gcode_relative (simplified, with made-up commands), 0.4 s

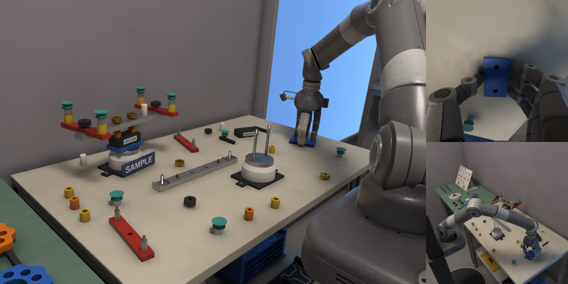R 519 -470 23, 0 -1 -100, 36 -93 1, 51, tips 0 -40 176, 30 35 178, 0 35 178, -30 35 178. Base. Camera -74 634 428, 64 -68 -34, -71 -70 6

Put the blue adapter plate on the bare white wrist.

G91 G1 X0.1 Y0.3 Z2.8 A0.0 B0.0 C0.0 S31.0
M100 (thumb) 0.0 22.6 -5.9
M100 (index) 0.0 -15.1 -2.6
M100 (middle) 0.0 -15.1 -2.6
M100 (ring) 0.0 -14.3 -2.6
